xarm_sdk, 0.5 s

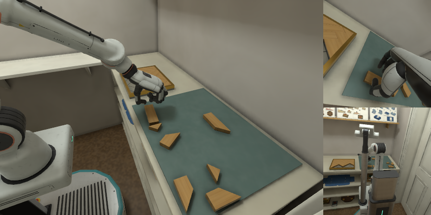R 581 72 894, 1 1 -100, 98 -20 1, 26, tips 24 33 155, 23 99 156, 9 62 106, -14 57 94, -30 55 84. Base. Camera 398 -493 1326, 31 73 -61, 92 -39 0
arm.set_servo_cartesian([580.9, 71.9, 894.2, 179.6, -0.4, 78.7])
arm.set_gripper_position(163)
arm.move_thumb(23.7, 33.2, 154.6)
arm.move_index(23.4, 99.5, 156.5)
arm.move_middle(9.0, 61.8, 105.6)
arm.move_ring(-13.9, 56.8, 93.7)
arm.move_little(-30.2, 55.0, 84.4)
base.move(0.0, 0.0, 0.0)

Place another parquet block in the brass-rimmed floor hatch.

arm.set_servo_cartesian([565.2, 41.4, 884.6, 179.8, 0.2, 81.9])
arm.set_gripper_position(165)
arm.move_thumb(23.7, 33.1, 154.6)
arm.move_index(23.4, 99.4, 156.5)
arm.move_middle(9.0, 61.8, 105.7)
arm.move_ring(-14.6, 56.6, 94.2)
arm.move_little(-30.0, 54.4, 83.7)
base.move(0.1, -0.1, 0.0)
